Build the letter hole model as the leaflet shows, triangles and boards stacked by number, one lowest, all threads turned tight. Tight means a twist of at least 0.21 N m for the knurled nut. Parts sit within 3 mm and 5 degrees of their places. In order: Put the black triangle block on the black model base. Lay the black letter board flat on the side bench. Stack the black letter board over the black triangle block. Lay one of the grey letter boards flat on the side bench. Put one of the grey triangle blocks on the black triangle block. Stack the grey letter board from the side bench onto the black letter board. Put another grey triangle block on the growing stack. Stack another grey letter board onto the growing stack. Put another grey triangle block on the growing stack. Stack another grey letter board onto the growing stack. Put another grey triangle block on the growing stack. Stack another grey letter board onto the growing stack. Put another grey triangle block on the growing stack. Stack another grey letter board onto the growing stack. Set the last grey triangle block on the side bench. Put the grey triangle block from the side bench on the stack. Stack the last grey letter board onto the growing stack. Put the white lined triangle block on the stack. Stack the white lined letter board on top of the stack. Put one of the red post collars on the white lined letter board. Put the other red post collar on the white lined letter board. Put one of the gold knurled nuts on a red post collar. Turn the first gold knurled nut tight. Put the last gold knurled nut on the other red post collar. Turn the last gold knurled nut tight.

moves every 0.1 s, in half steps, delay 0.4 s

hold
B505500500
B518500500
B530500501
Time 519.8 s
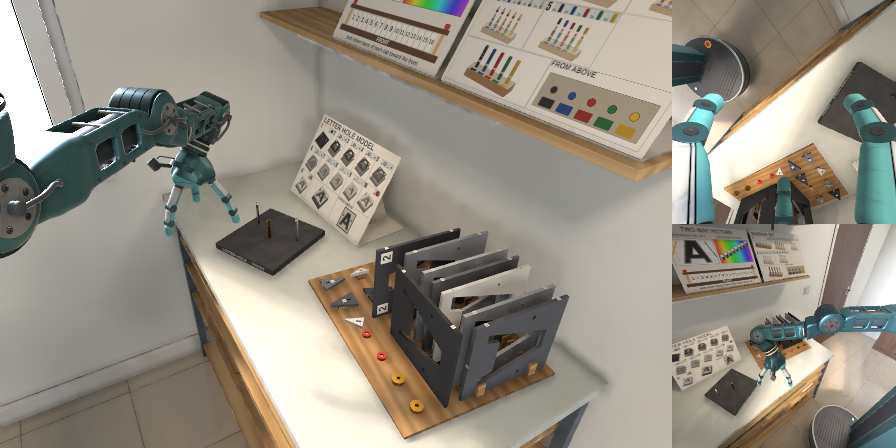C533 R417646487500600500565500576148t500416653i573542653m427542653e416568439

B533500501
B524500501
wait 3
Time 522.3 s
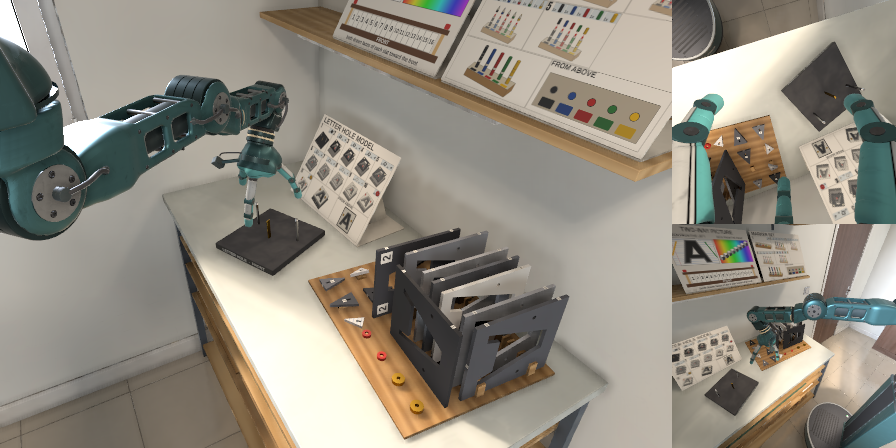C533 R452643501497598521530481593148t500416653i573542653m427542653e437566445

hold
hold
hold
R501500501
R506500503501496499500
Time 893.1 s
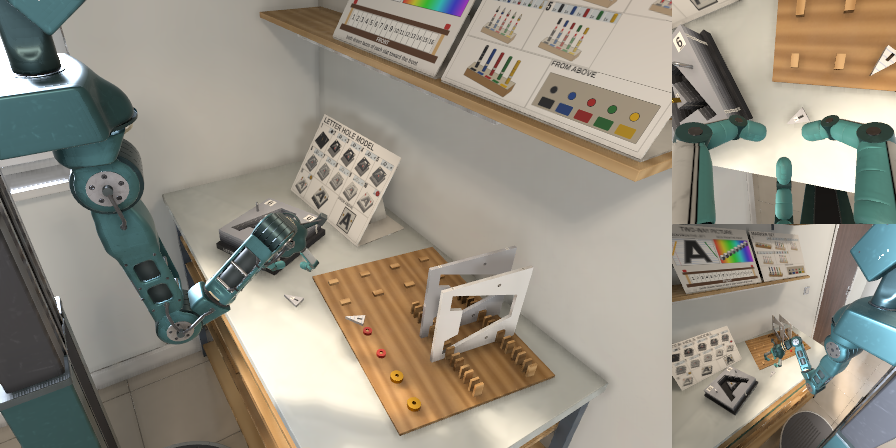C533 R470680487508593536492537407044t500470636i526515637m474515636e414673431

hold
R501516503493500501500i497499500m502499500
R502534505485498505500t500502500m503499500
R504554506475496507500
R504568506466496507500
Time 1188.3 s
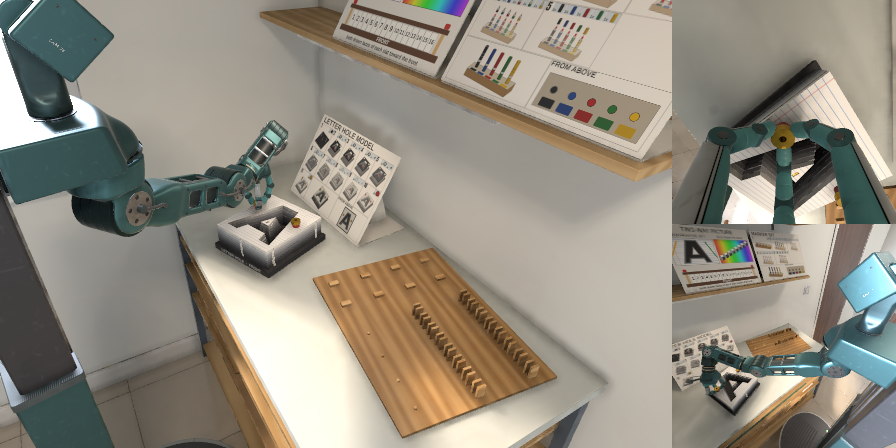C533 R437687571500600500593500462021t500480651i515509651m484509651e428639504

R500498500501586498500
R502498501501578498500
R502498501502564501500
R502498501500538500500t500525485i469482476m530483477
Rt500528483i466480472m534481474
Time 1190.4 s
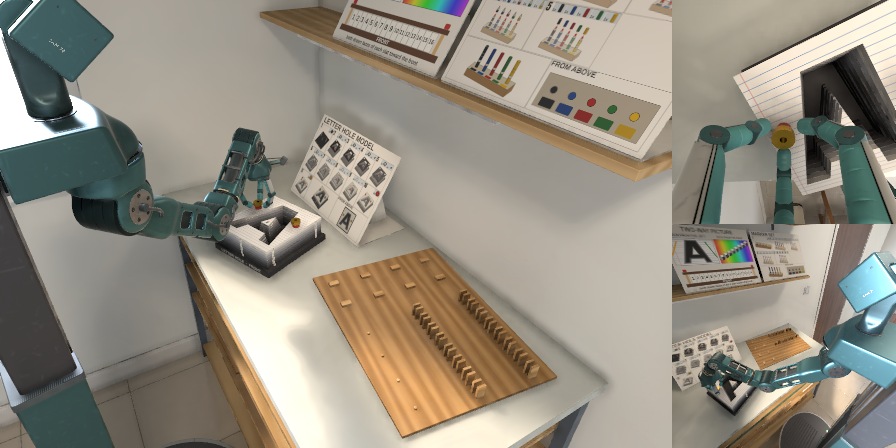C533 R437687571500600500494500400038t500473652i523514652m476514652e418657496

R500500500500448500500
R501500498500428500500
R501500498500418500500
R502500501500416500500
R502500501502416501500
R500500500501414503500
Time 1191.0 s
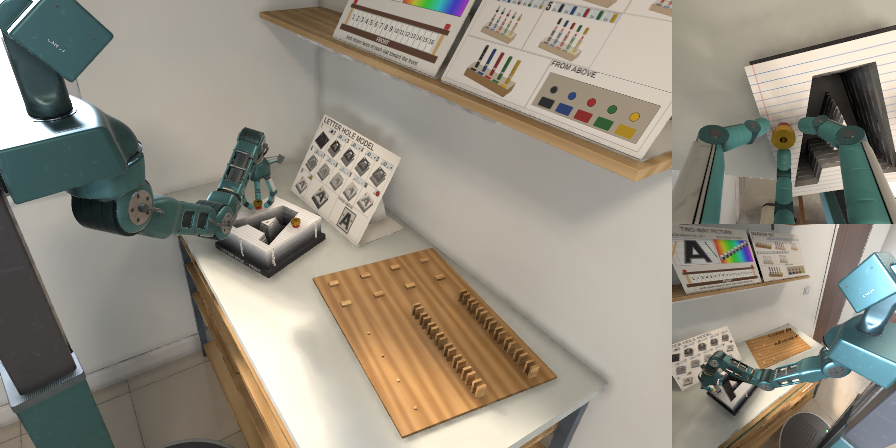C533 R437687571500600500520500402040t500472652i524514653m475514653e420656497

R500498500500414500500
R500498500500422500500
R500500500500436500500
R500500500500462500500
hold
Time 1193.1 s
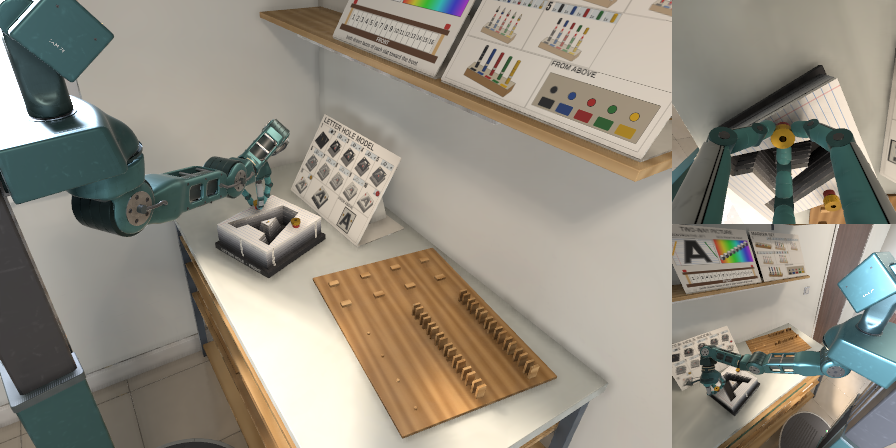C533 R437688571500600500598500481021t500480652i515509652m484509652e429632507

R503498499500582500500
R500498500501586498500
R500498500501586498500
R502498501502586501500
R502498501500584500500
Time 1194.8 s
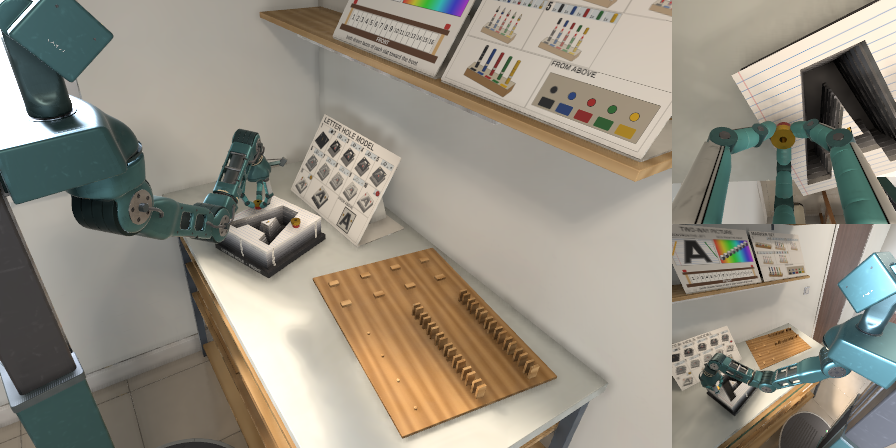C533 R436688571500600500494500400021t500481652i515509652m484509652e418658496

Rt500493500i507504500m495503499
Rm494504499
hold
Rm498501500
R500500500500486500500
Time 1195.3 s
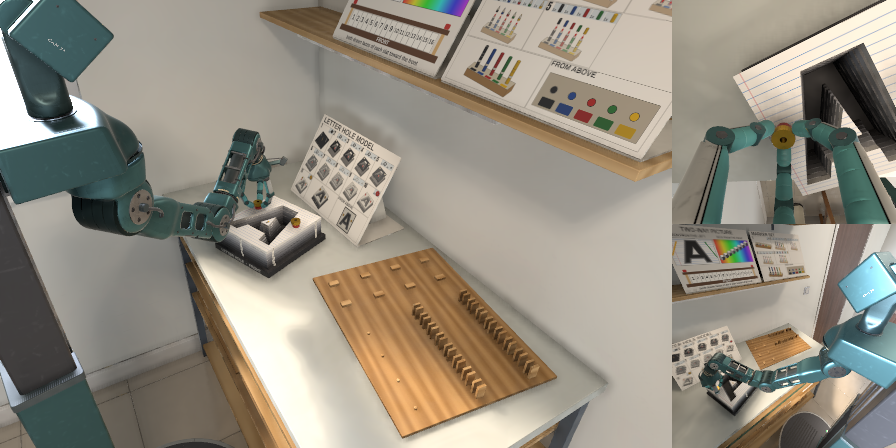C533 R437687571500600500494500400028t500477652i518511652m480511653e418657496

R500500500500460500500
R501500498500438500500
R501502498500424500500
R500500500500416500500
R502498501500414500500
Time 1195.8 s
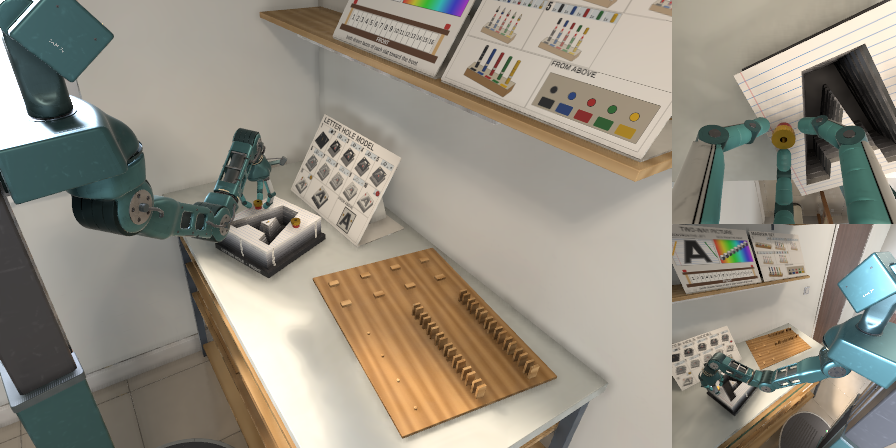C533 R437687571500600500502500400040t500472652i524514652m475514652e419657496

R502498501500414500500
R502500501500414500500
R500500500502420501500
R500498500502428501500
R500498500500448500500
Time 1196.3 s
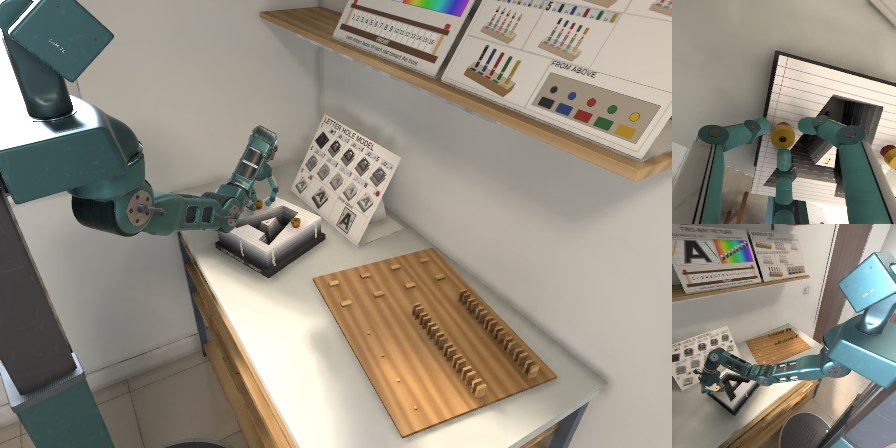C533 R437687571500600500569500427040t500472652i524514652m475514652e426647500

R500500500500474500500
hold
R500500500
hold
hold
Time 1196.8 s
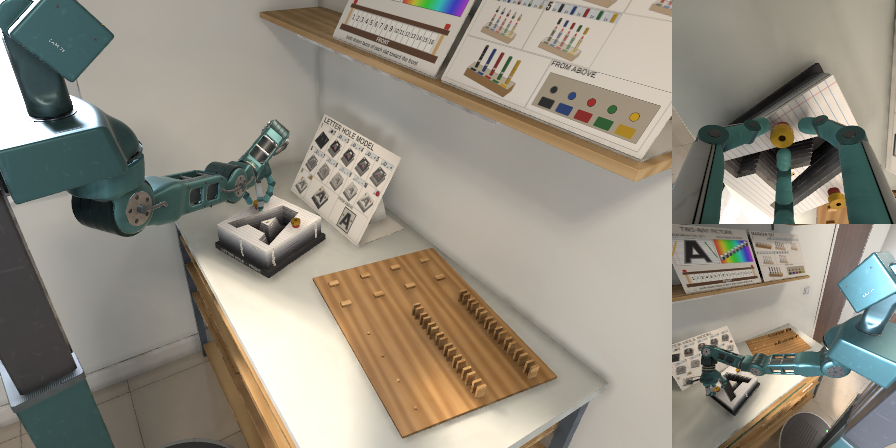C533 R437687571500600500598500478040t500472652i524514652m475514652e429634506

Rt500502500i498499500m501499500
Rt500504500i496498500m503498500
Rt500504500
Rt500504500i496498500m503498500
Rt500504500i496498500m503498500
Rt500504500i496498500m503498500
Rt500502500i496498500m503498500
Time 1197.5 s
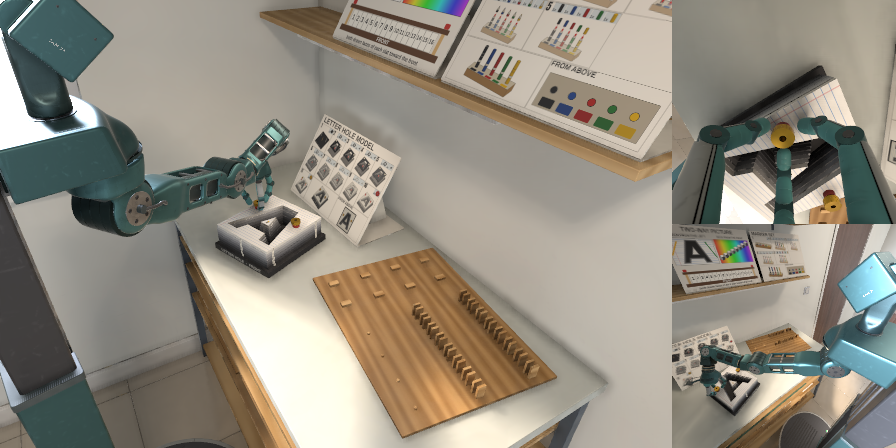C533 R437687571500600500598500481037t500473652i523513652m476514652e429632507

Rt500499500i496498500m503498500
Ri499500500m503498501
Rt500501499i499499499m499500500
Rt500514495i483490491m515491492
Rt500524488i472484480m527485481
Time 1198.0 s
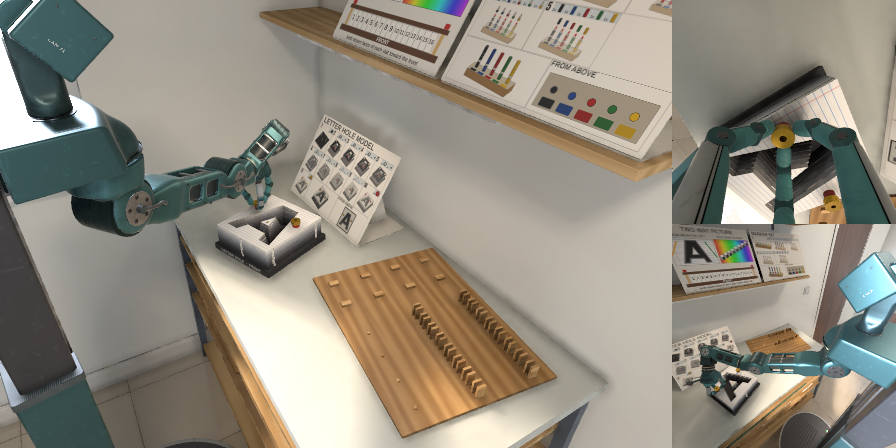C533 R437687571500600501598500481027t500478653i518510653m481511652e429632507

R500500500500504500500t500525487i470483478m528484480
R501498498500526500500i471483479
R501498498500552500500t500523488
R501498498500572500500
R500498500500582500500
R500498500500586500500
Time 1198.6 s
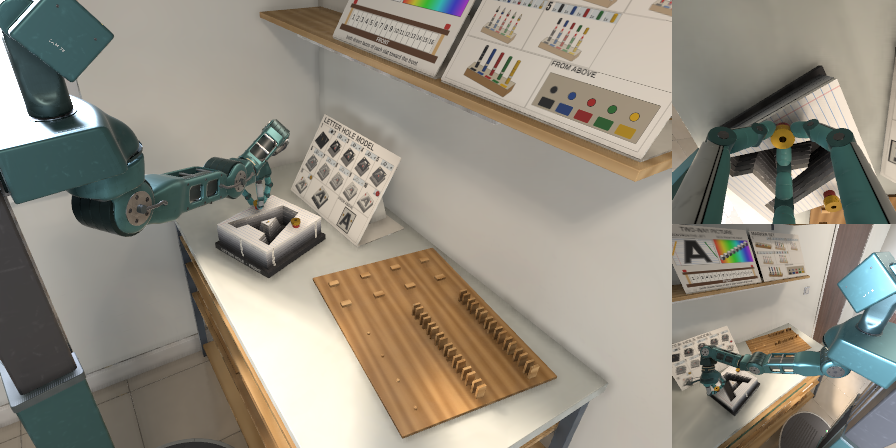C533 R437688571500600500598500480021t500480652i515509652m484509651e429633506

R500498500500586500500
R500498500500586500500
R500498500500584500500
R500498500500578500500
R502498501500564500500i472484480m527485481
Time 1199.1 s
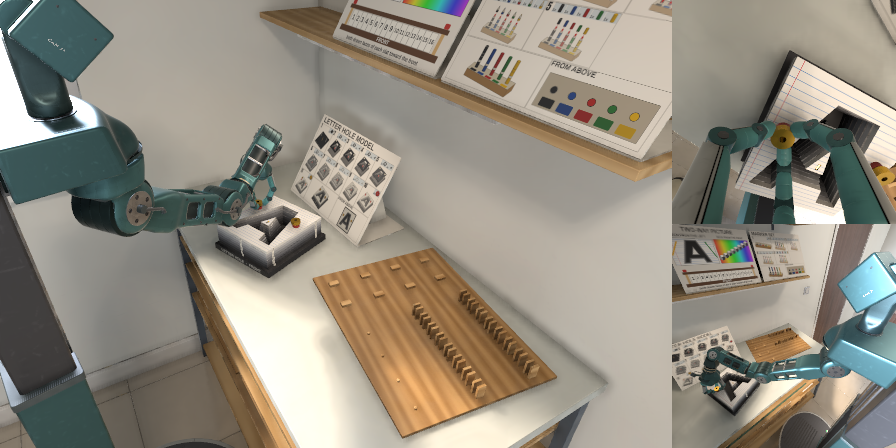C533 R437688571500600500567500425021t500480652i515509651m484509651e425649499

R501498503501538498500
Rt500526485i468482476m531483478
Rt500529482i465481471m534481473
Rt500531480i462479467m537479469
Rt500524486i469483478m530483479
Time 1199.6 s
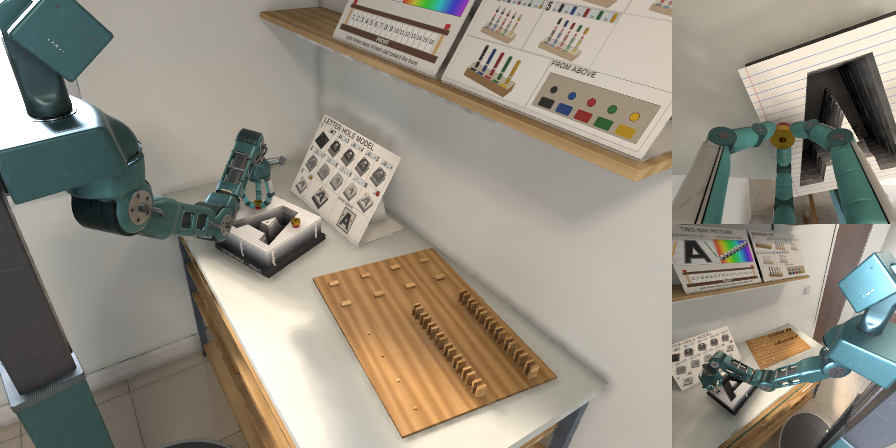C533 R437688571499600500500500400021t500480652i515509651m483510651e419657496

Rt500508497i488494495m511494495
Rt500499500i501500500m499500500
Rt500498500
Rt500498500i501501500m499500500
Rt500498500i501501499m499500499
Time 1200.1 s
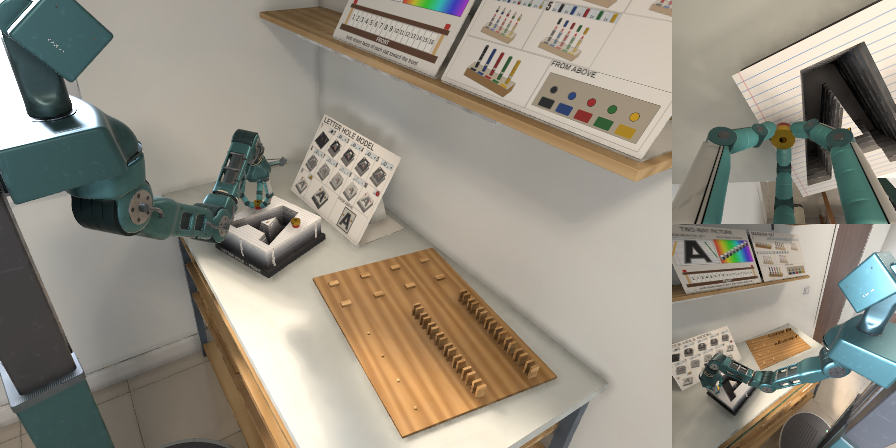C533 R437688571500600500494500400021t500481651i515509652m483510651e418658496

Rt500494500i506504499m496502499
Ri507504500m495503500
Rt500496501
Rm498501501
R499500497499496502500
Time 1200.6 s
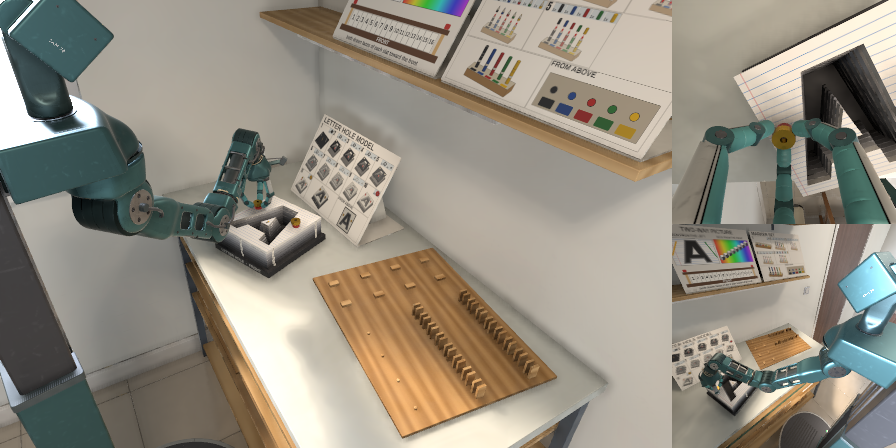C533 R437687571500600501494501400028t500477652i518510652m480512652e418657496

R499500497499474502500
R500500500500448500500
R502500501500428500500
R500500500500418500500
R501500498500416500500
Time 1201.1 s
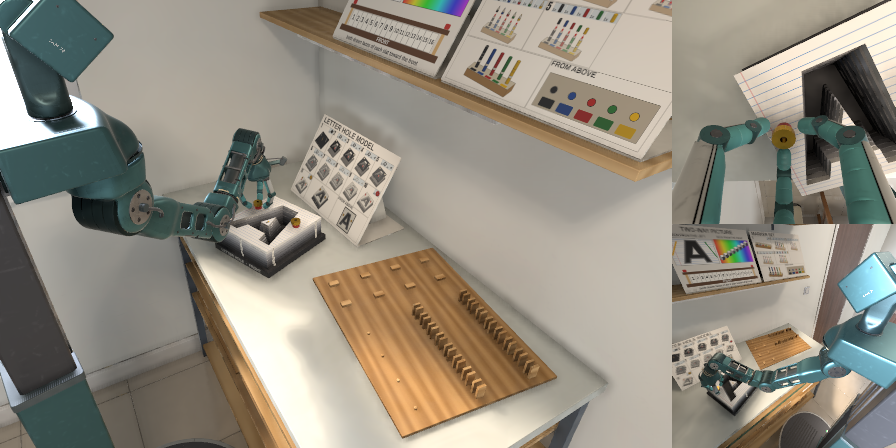C533 R437687571500600500502500400040t500472653i524514652m475514652e419657496

R501500498500414500500
R502500501500414500500
R502498501500416500500
R500498500500424500500
R500500500502436501500
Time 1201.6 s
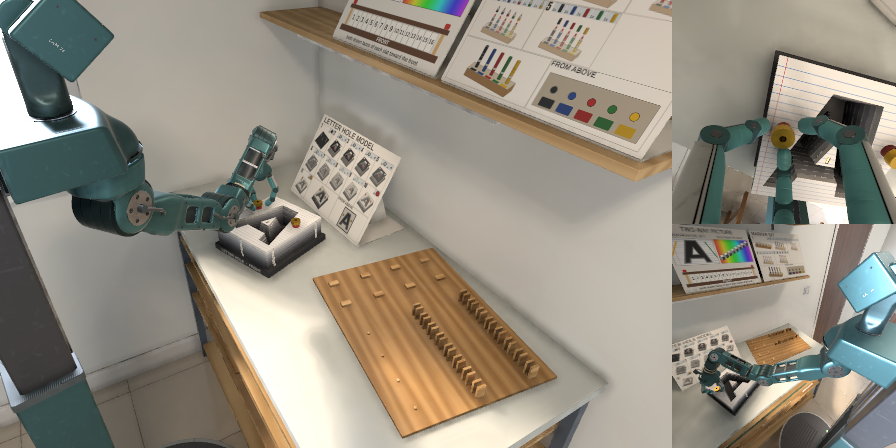C533 R437688571500600500569500427039t500472653i524514652m476514652e425649500

R500500500500462500500
R500498500500486500500
hold
hold
Rt500503500i498499501m502499500
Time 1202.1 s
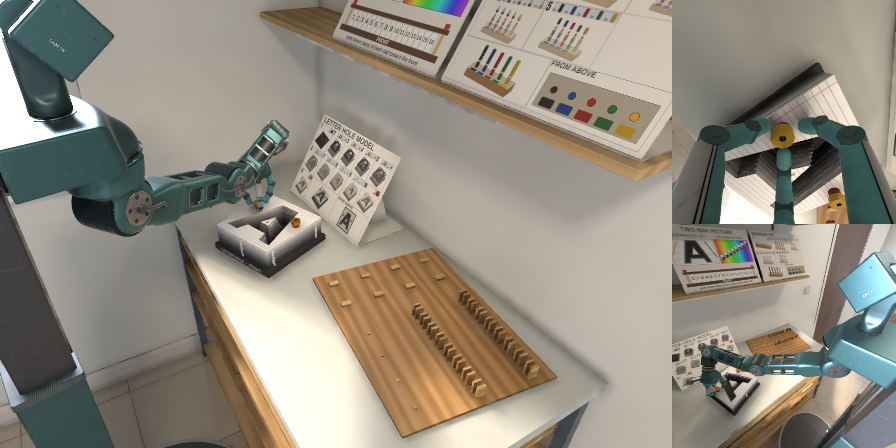C533 R437687571500600500598500480039t500472653i524514652m476514652e429633506

Rt500506500i496498501m504497500
Ri496498500
Rt500506500i495497500m504497500
Rt500501500i495497500m504497500
Ri495497500m504497500
Ri495497500m505497500
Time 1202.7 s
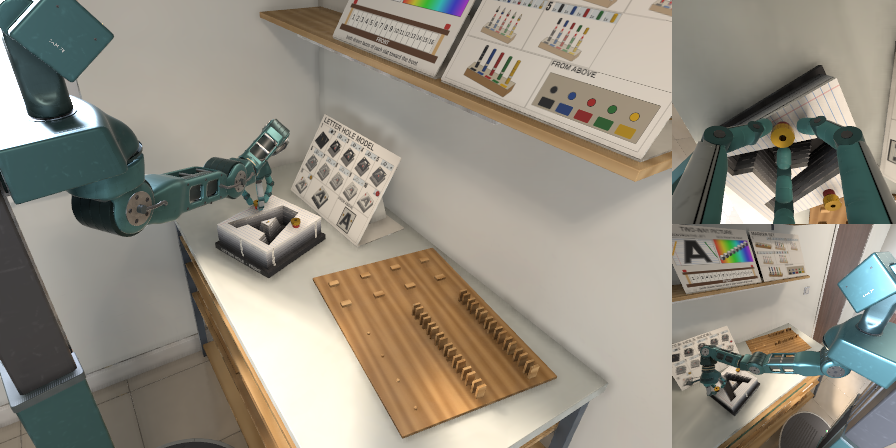C533 R437687571500600500598500481032t500477653i521512653m479512653e429632507

Rt500508497i492495496m507496497
Rt500521490i477487485m522487486
R500502500t500532481i465479470m534480471
R500500500500504500500t500535478i462478466m538478467
R500498500500526500500t500534478m537479468
R500498500500552500500i463478468
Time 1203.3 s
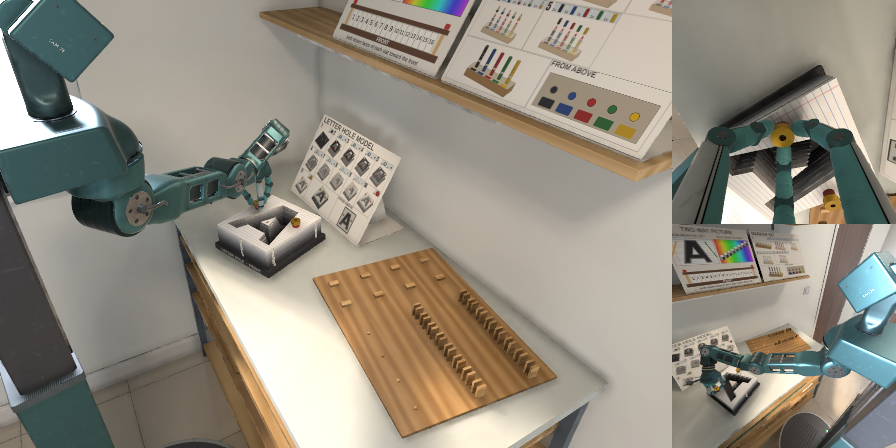C533 R437687571500600500598500481024t500478653i516509653m483510653e429632507

R498498499500572500500i464479469
R498498499500582500500i465479469
R498498499500584500500
R499498502500586500500
R499498502501586498500
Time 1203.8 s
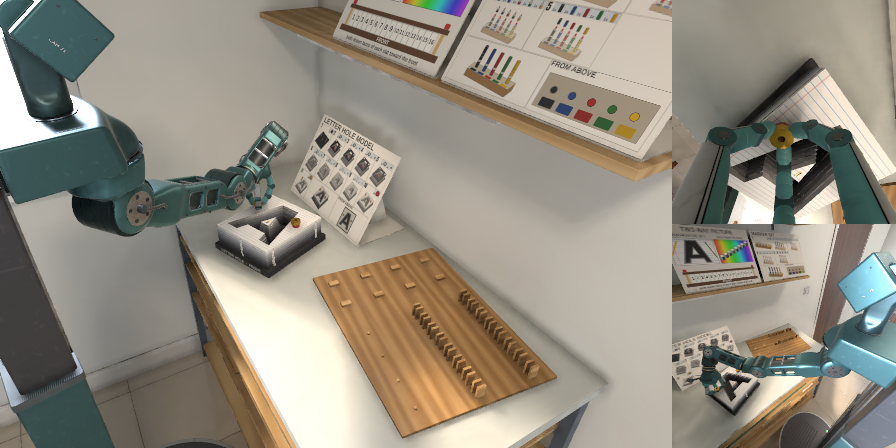C533 R437688571500600500590500456020t500479652i514508651m484509651e428639504

R499498502501584498500
R499498502500578500500
R499498504500566500500
R499498504501538498500i465479469m536477468
R499498504501512498500i465479469m536477468
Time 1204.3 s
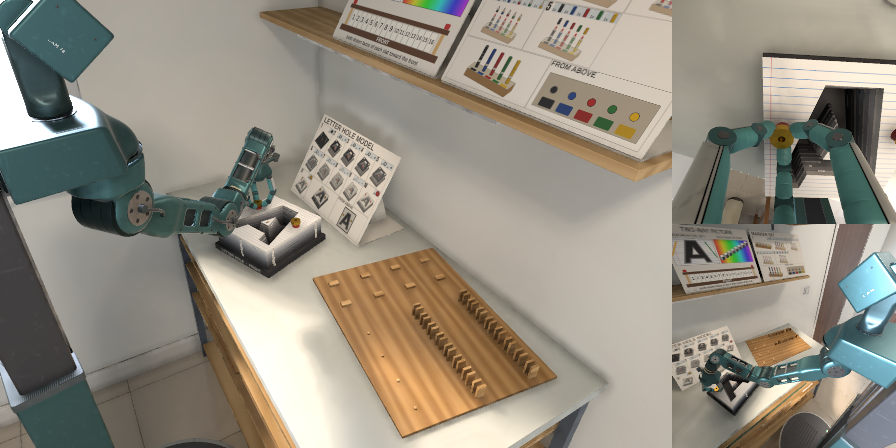C533 R437688571500600500532500405020t500479652i514508651m484509651e422654497

R501498506i465479469m536477468
R501498506498500499500i465478469m536477468
Ri465478469m536477468
Ri465478469m536477468
Rt500526485i472483479m529481478
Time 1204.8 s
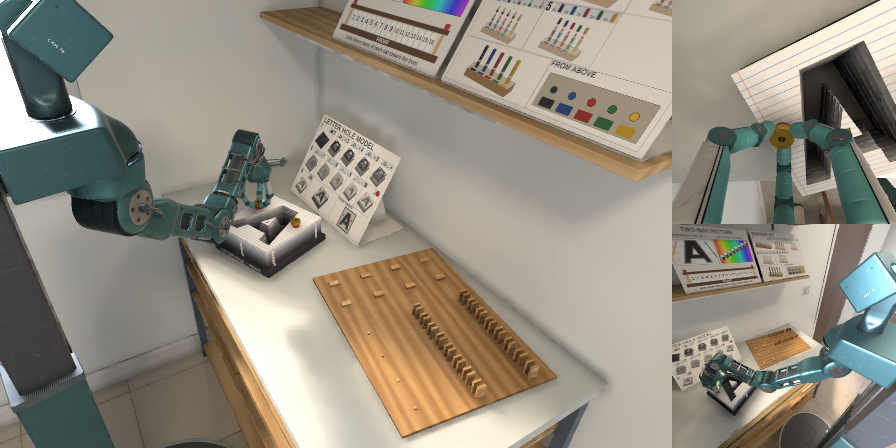C533 R437688571500600501494501400020t500480652i514508651m484509651e418658496

Rt500509496i489493494m511493494
Rt500499500i500500501m500500501
Rt500499500i501500500m499500500
R501498503t500498500i501500500
Rt500498500i501500499m500500499
Rt500495500i505503499m496502499
Ri508504499m494503499
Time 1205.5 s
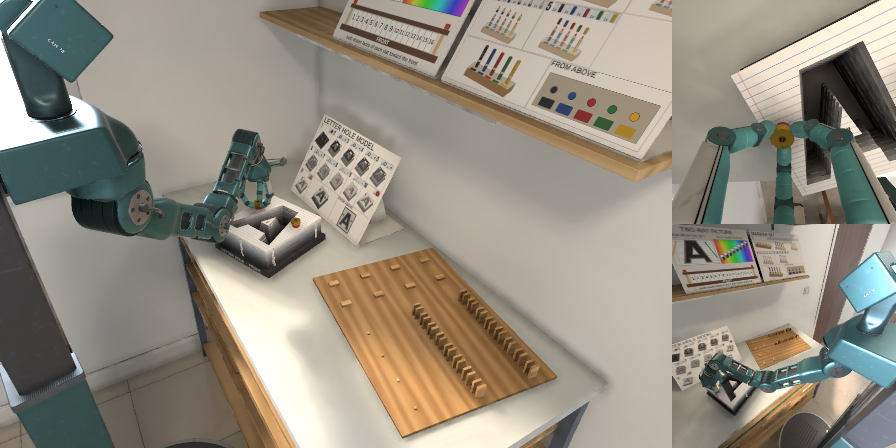C533 R437688571500600500494500400023t500479652i516509652m483510652e418658496

Ri507504500m494503500
Rt500498500m497502500
R500500500500496500500i501501500
R500500500500474500500
R501500498500448500500
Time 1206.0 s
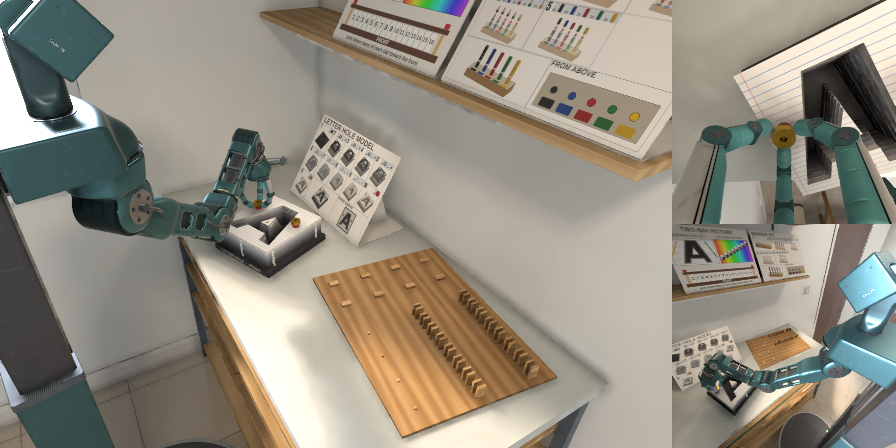C533 R437687571500600500494500400036t500473652i522513652m477513652e418657496

R501502498500428500500
R501502498500418500500
R502500501500416500500
R502498501499414502500
R500498500499414502500
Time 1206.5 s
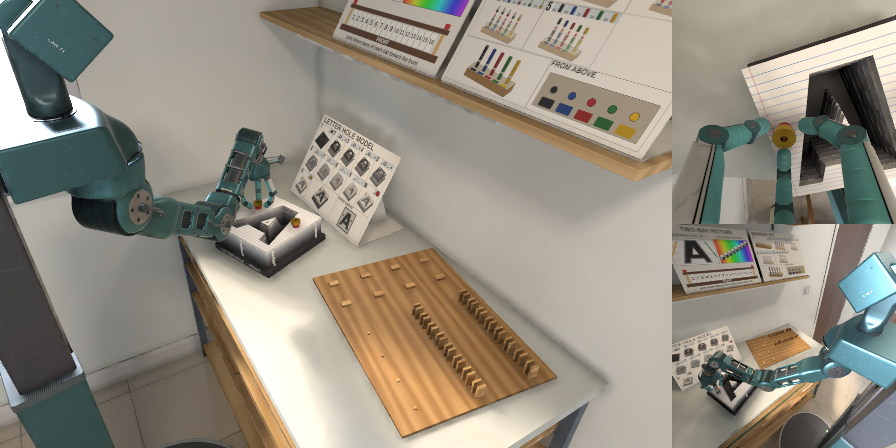C533 R437687571500600500513500401041t500472652i525514652m475514652e420656496

R500500500500416500500
R500500500502424501500
R502498501502436501500
R500498500500462500500
R500500500500486500500
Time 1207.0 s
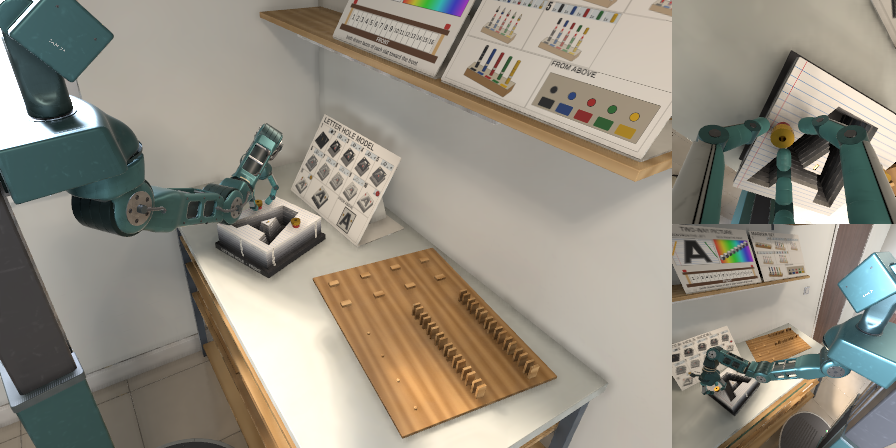C533 R437687571500600500580500439041t500472652i525514652m475514652e426646501

hold
hold
R500500500t500502500i499499500m501499500
Rt500505500i497498500m503498500
hold
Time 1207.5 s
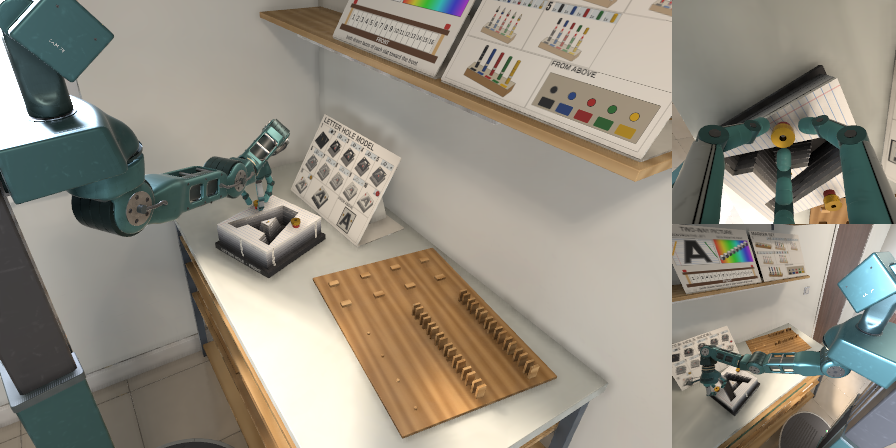C533 R437687571500600500598500481041t500472652i525514652m475514652e429632507

Rt500505500i497498500m503498500
Rt500505500i497498500m503498500
Rt500505500
Rt500499500i497498501m503498501
Ri497498501m503498501
Ri496498500m504498500
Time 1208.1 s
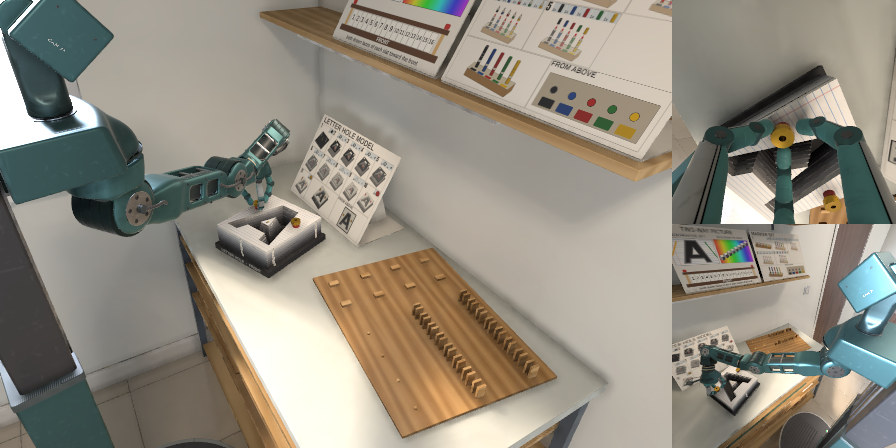C533 R437687571500600500598500481032t500477652i521512652m478512652e429632507

Ri495497500m505497500
Ri495497500m501500500
Rt500508497i491495495m509495495
Rt500521490i476486483m525486483
Rt500525487i471483477m531482478
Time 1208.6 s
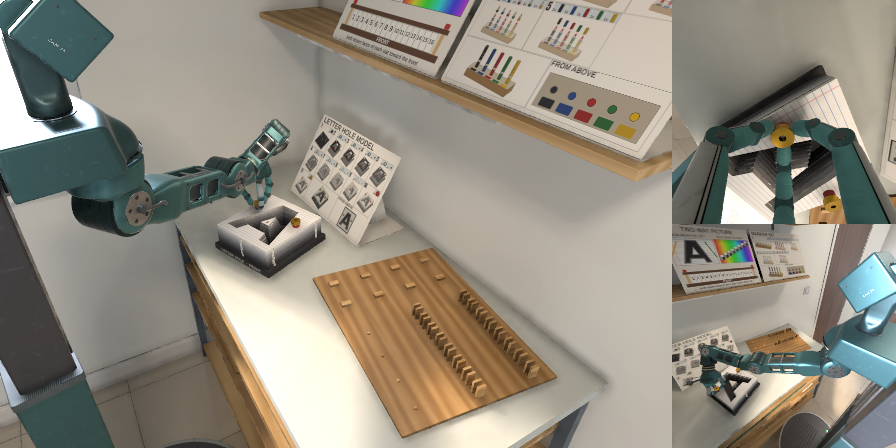C533 R437687571500600500598500481025t500477653i517510653m483510653e429632507

R500498500500504500500i472484479m529483479
R498498499500526500500
R498498499500552500500
R500498500500572500500
R500498500500582500500
R500498500501584498500
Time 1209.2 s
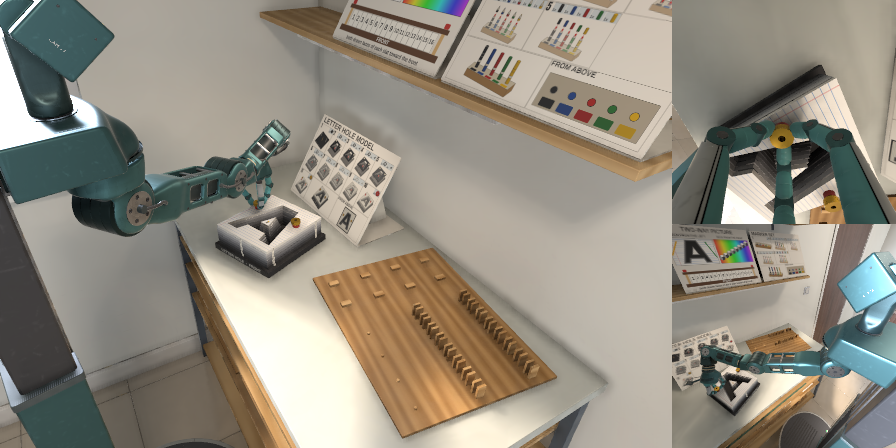C533 R437688571500600500597500478021t500479652i514508652m484509652e429635506

R499498502501586498500
R499498502500586500500t500524487i471484479m531483478
R499498502500584500500t500527484i467482474m534481473
R501498503501576498500t500530482i464480470m537479469
R501496503501566498500t500531481i463479468m539478467
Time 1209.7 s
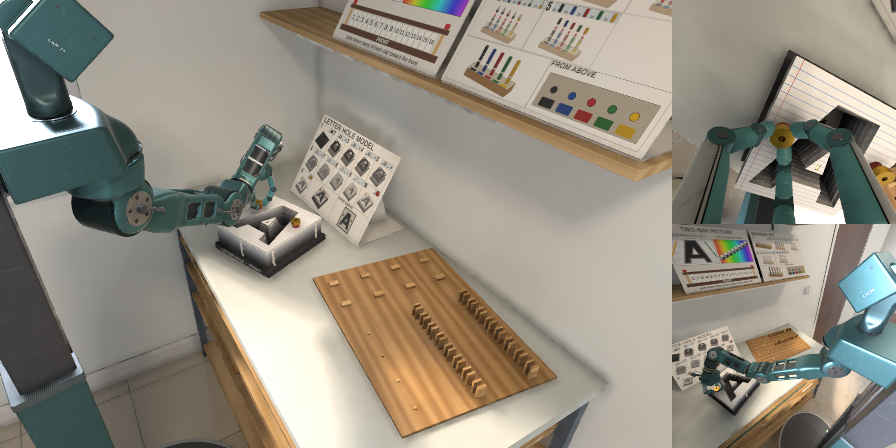C533 R437688571500600500566500425021t500480652i515508652m484509652e425650499

R501496503501540498500m539478467
Rm539478467
hold
hold
Rt500517492i479488487m522488487
